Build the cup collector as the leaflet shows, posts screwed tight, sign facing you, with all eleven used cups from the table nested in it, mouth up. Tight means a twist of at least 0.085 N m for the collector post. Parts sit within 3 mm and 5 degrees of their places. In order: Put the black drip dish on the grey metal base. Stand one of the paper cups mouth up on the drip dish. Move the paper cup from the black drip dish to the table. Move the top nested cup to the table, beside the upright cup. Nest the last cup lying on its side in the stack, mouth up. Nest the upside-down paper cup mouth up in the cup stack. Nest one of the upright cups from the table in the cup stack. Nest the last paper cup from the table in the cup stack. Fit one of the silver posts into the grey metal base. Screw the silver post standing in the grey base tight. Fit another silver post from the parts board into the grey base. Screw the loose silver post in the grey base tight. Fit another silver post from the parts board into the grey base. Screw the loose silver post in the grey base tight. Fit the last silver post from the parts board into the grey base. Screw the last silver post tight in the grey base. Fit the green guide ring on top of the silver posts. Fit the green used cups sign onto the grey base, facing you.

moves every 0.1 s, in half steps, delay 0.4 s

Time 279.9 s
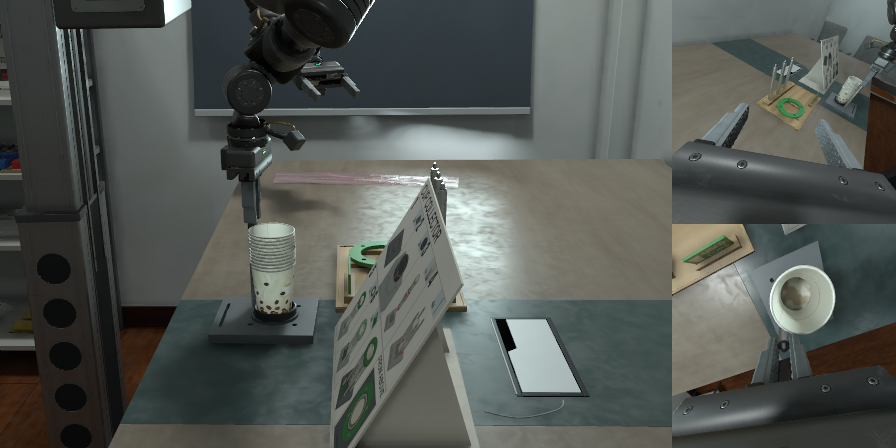C519 R461608581500600499478499402015e495516535 L498582718543531415411498454088e430507791

R500504502500590500500
R500504502500612500500e500504502
R500504502500608500500
R500504502500572500500
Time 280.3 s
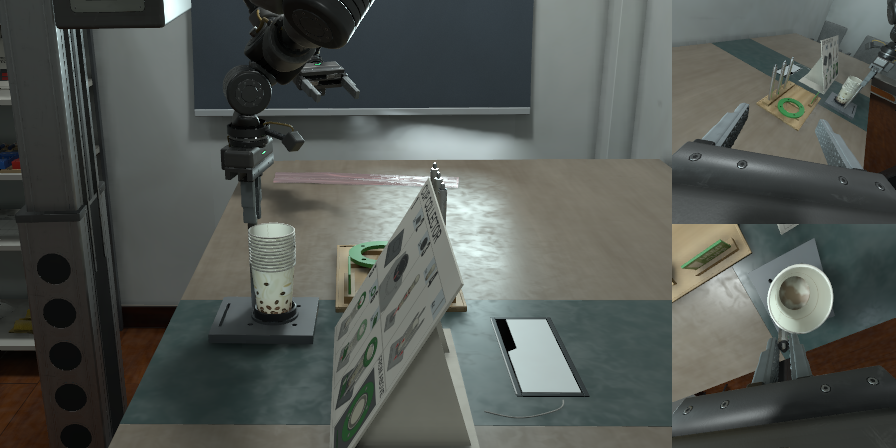C519 R461608581500600500474500403015e495516535 L498582718543531415411498454088e430507791

hold
hold
R500502500500502500500
hold
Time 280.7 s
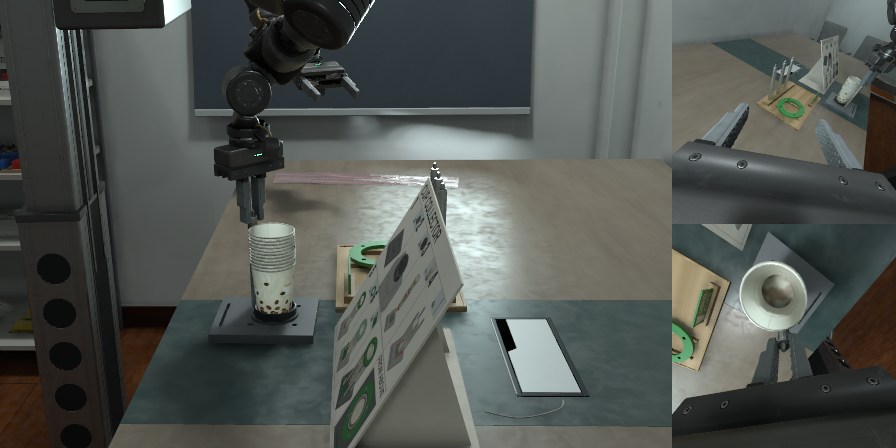C519 R461609581500600500421500438015e495516535 L498582718543531415411498454088e430507791

hold
hold
R500502500500500500517
hold
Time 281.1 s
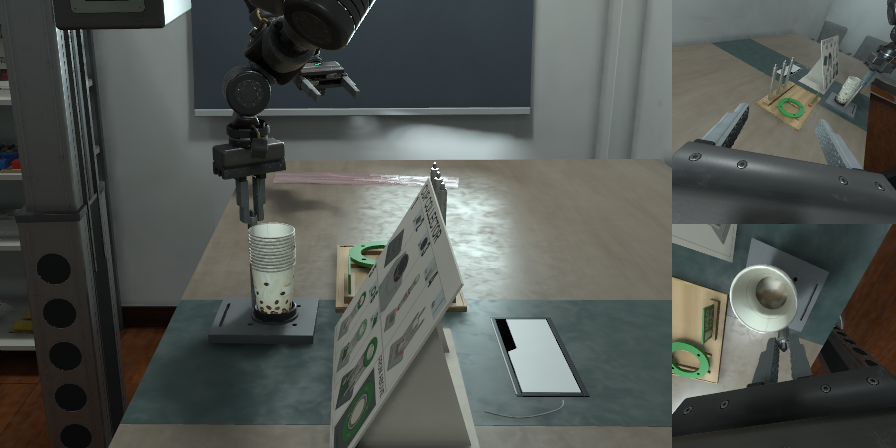C519 R461609581500600500414500449015e495516535 L498582718543531415411498454088e430507791

hold
hold
hold
R500500498
R500498498
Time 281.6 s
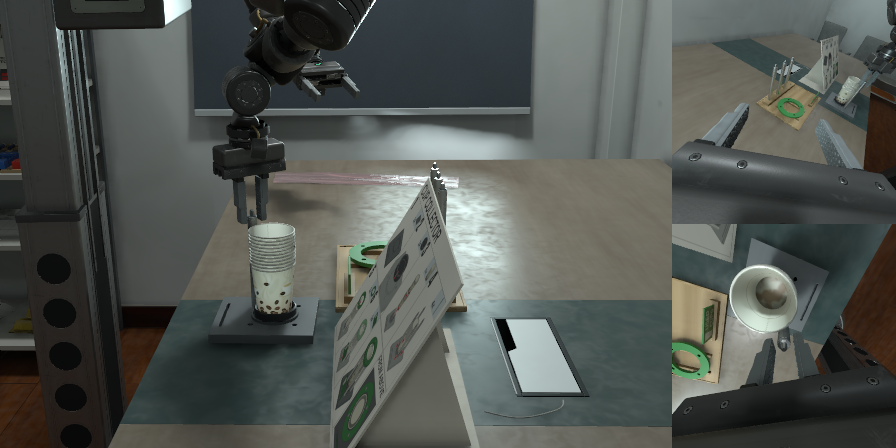C519 R461609581500600500414500449032e495516535 L498582718543531415411498454088e430507791

R500492500
R502482500500498500500
R502470500500496500500
R507460504500490500500
R517450508500482500500
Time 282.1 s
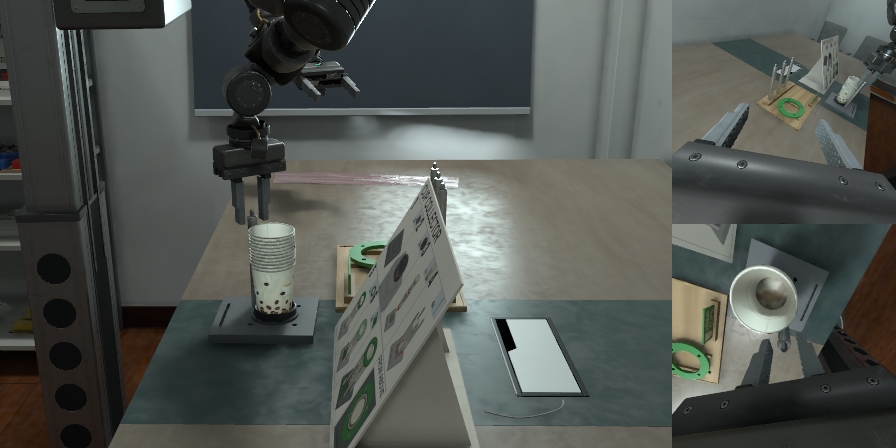C519 R461609581500600500414500449032e495516535 L498582718543531415411498454088e430507791

R529452510500474500500e522442513
R542458515500468500500
R551470519500462500500
R559482522500460500500
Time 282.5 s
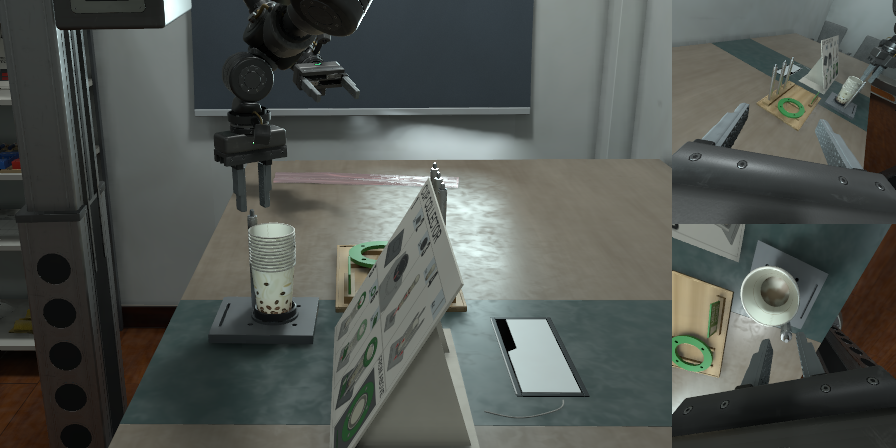C519 R462601582500600500417500444032e498509537 L498582718543531415411498454088e430507791

R567492524500460500500
R569498524500460500500
R569500524500460500500
R569500524500460500500
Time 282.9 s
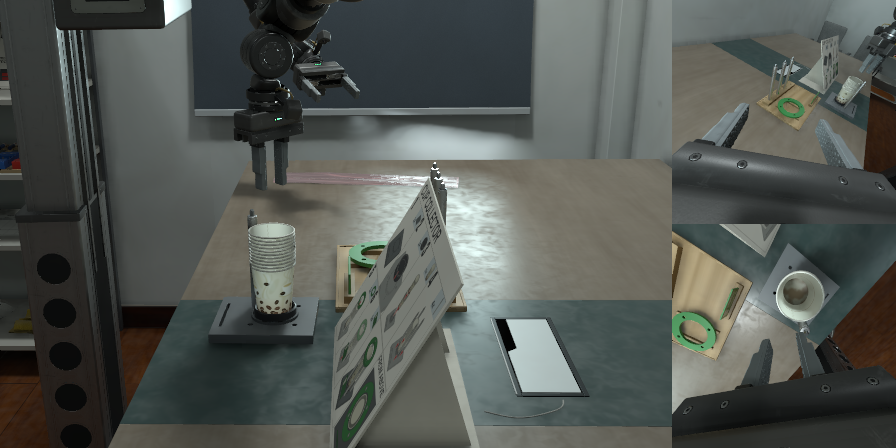C519 R472594585500600500434500425032e501500538 L498582718543531415411498454088e430507791

R569500524500462500500
R569500524500460500500e509484516
R567500524500460498500e510482522
R569500524500460498500
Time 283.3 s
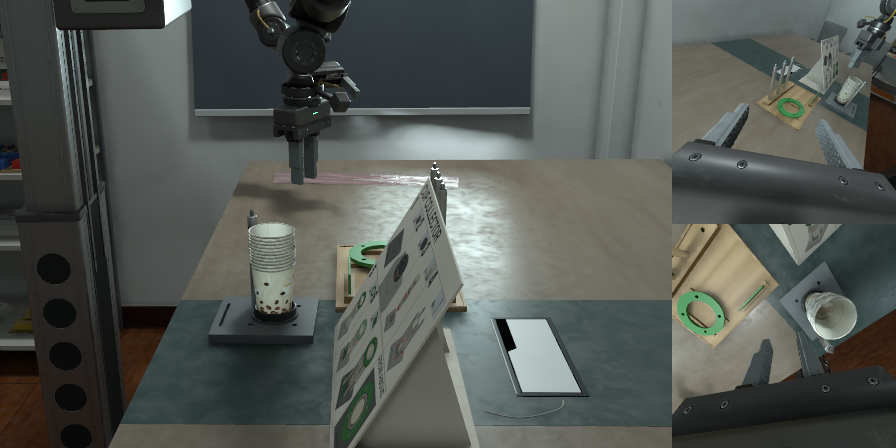C519 R484594590500600500455500411032e501497538 L498582718543531415411498454088e430507791

R567500524500460500500
R568502526500460500500
R569504524500460500500
R567504524500462498500
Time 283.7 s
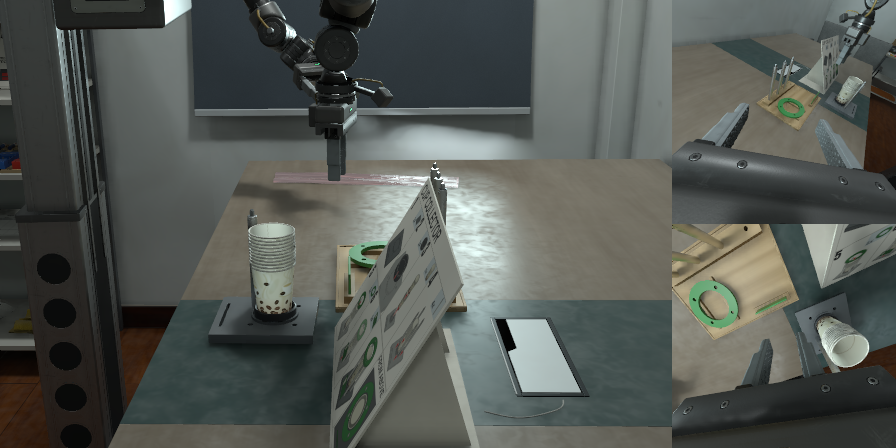C519 R498594595500600500481500402032e503494542 L498582718543531415411498454088e430507791

R567504524502460498500
R567506524502460498500
R567508524500460500500
R568510526500460500500
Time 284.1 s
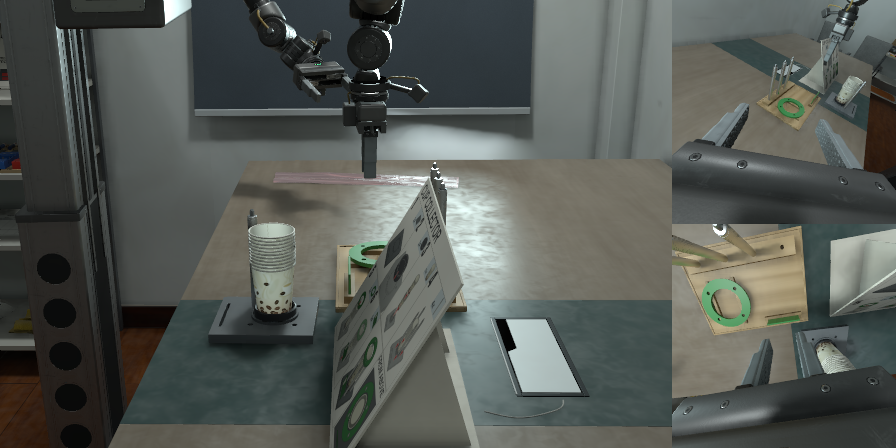C519 R512594600499600499509499400032e505493548 L498582718543531415411498454088e430507791

R567512524500460498500
R567514524500460498500e506502560
R563514523500462498500e505504564
R557512522500466498500
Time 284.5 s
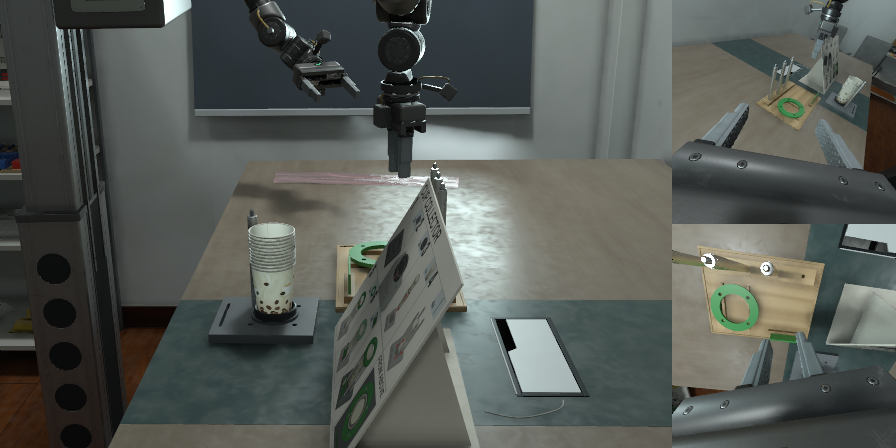C519 R528596606499600500540500408032e507492560 L498582718543531415411498454088e430507791

R544510515500474500500
R531506510500482500500
R517504506500490498500
hold
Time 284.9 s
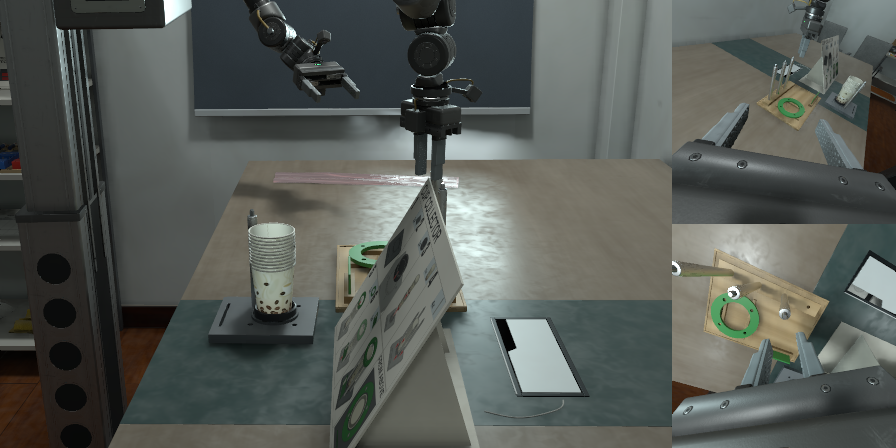C519 R539599610500600500560500420032e508493569 L498582718543531415411498454088e430507791

hold
hold
hold
R500504500
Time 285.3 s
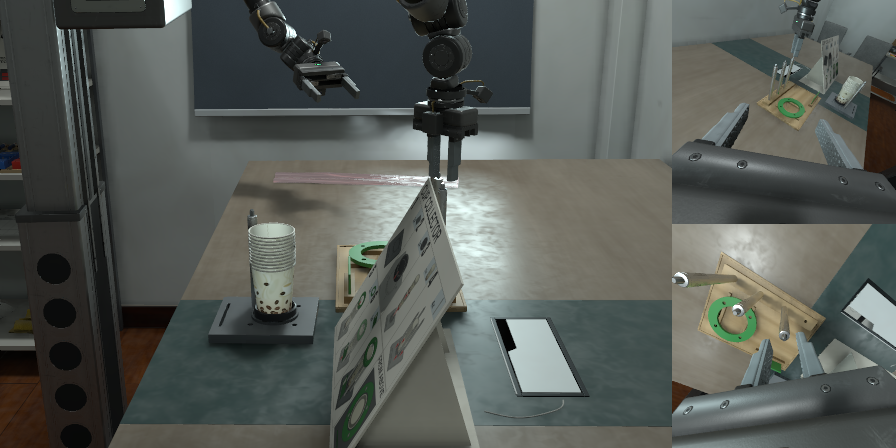C519 R545600612500600500569500428032e508495576 L498582718543531415411498454088e430507791

R500508500
R500516500
R500522498
R498528498e497528505
R500526500e495532503
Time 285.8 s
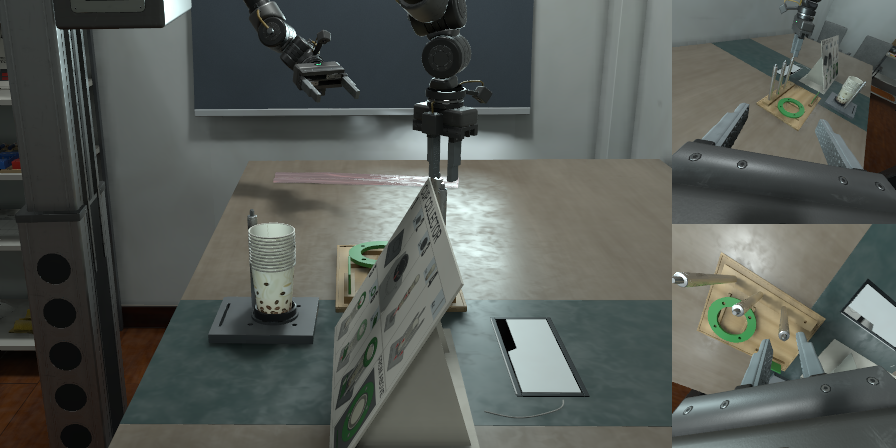C519 R545600612500600500569500427032e508495576 L498582718543531415411498454088e430507791

R498520500e498528502
R500512500500500500500e498520502
hold
R500502500
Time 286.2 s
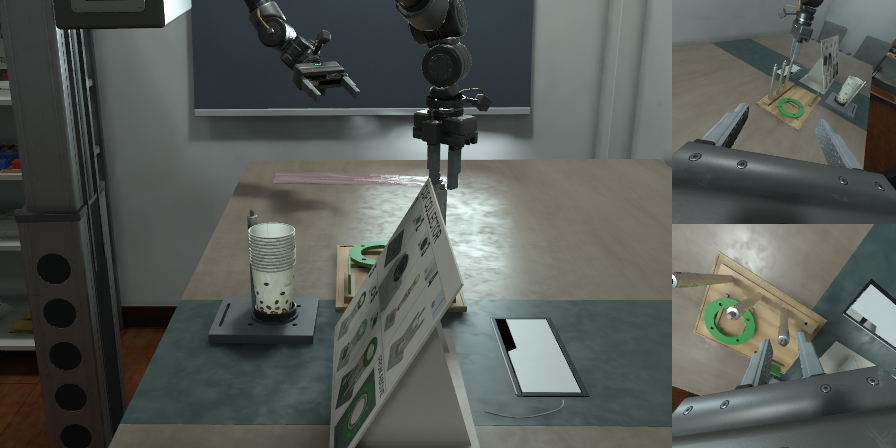C519 R544605612500600500569500427032e507500577 L498582718543531415411498454088e430507791

hold
R500500500500500500468
hold
hold
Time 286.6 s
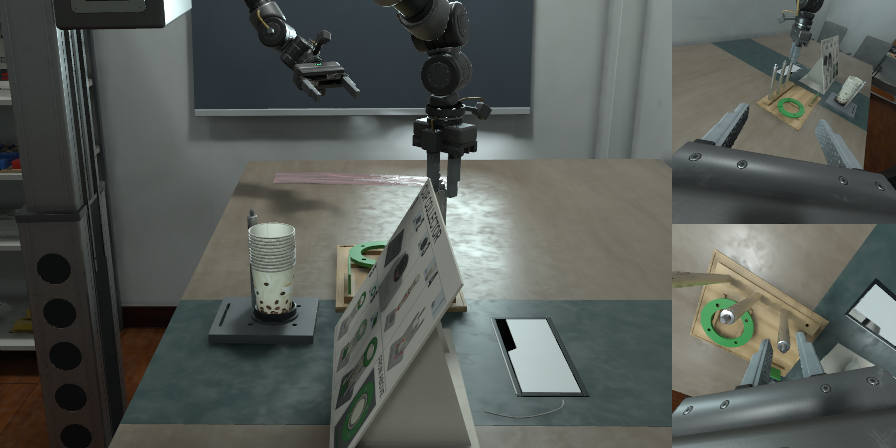C519 R544607612500600500569500428032e506503578 L498582718543531415411498454088e430507791

hold
hold
hold
hold
hold
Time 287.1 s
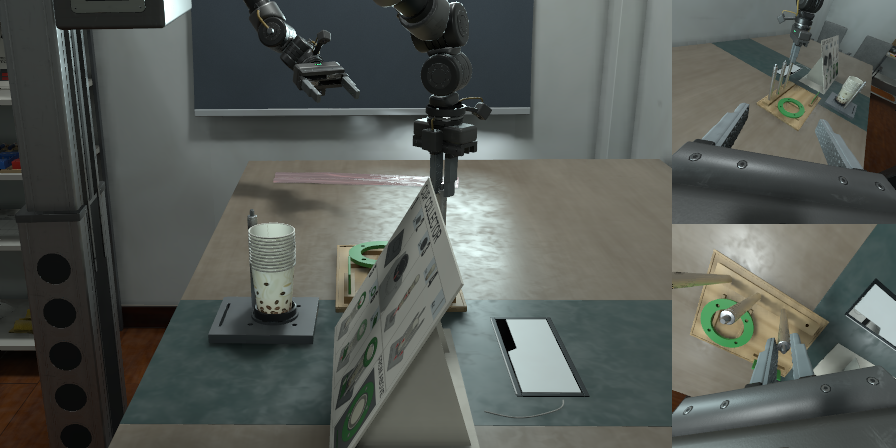C519 R545607612500600500569500427016e506503578 L498582718543531415411498454088e430507791

R498494500
R498486500
R500474500
R500464500
R500458500
R500460500
